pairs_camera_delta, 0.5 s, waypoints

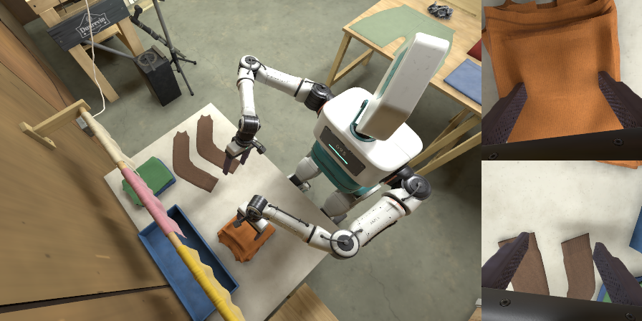R -29 27 1082, -23 60 77, -72 42 -55, 90. L 31 302 1096, -11 54 83, -69 -65 33, 100. Base. Camera 1152, -4 -42 -91

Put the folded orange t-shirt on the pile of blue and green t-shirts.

L: position x=+0 y=+2 z=+3 | base forward=+0 left=+0 turn_left=+0.0
